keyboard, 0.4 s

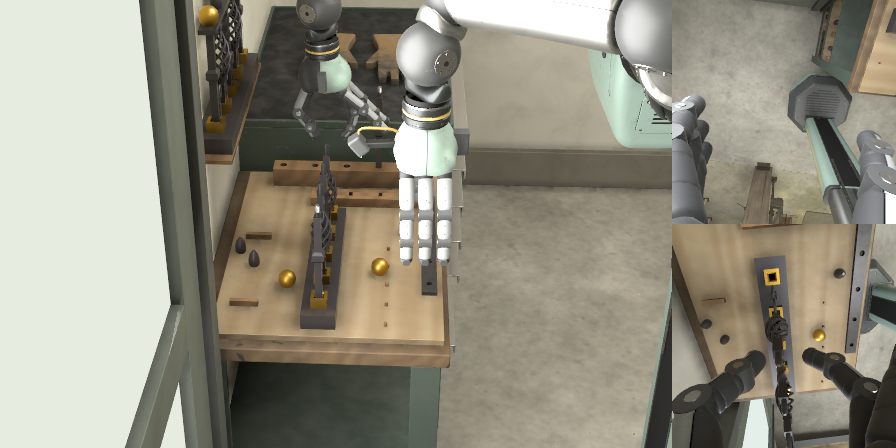R -19 909 1800, 6 100 -1, 100 -6 -7, 32, tips 0 -25 145, 23 99 133, 0 24 147, -23 102 129. L 106 757 1237, 0 100 0, 3 0 100, 126, tips 0 76 145, 23 -74 147, 0 -74 147, -23 -74 147. Base. Camera 2025, 0 52 85, 100 1 0

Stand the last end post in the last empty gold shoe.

R> d11 r2 w27 x1
